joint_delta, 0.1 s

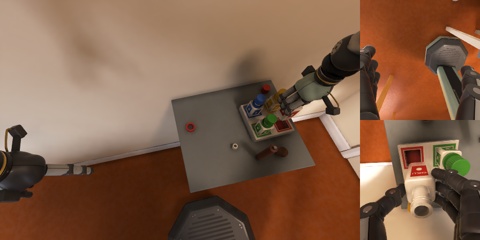R joints 130 53 -135 109 -71 18 49, 496 -347 173, 0 1 -100, -1 100 1, 40, tips 0 -28 145, 23 26 146, 0 29 147, -23 25 146. L joints -10 132 15 123 -65 34 -130, 411 380 278, 0 0 -100, 0 -100 0, 126, tips 0 76 145, 23 -74 147, 0 -74 147, -23 -74 147. Torso joints 693. Base. Camera 295 65 707, 41 -4 -91, -22 -97 -6

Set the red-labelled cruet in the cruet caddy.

R446544519513500443482485t500508499i500497500m500493499r500499499 L500500500500500500500500 B500500500
